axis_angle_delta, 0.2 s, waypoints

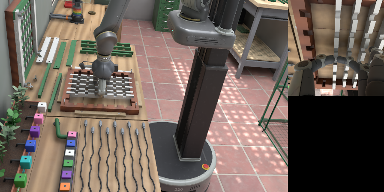R 483 258 817, 0 1 -100, 0 -100 -1, 5, tips 0 -16 158, 30 105 171, 0 12 160, -30 106 170. Base. Camera 512 1468 1600, -16 -83 -54, -99 10 13

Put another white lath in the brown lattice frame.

position: 0.0 0.0 -0.5; rotation: 0.44 -0.90 -0.05 0.1; gripper: 0.0; thumb: 0.0 0.3 -0.2; index: 0.0 0.0 0.0; middle: 0.0 -0.5 -0.2; ring: 0.0 0.0 0.0
base: 0.0 0.0 0.0
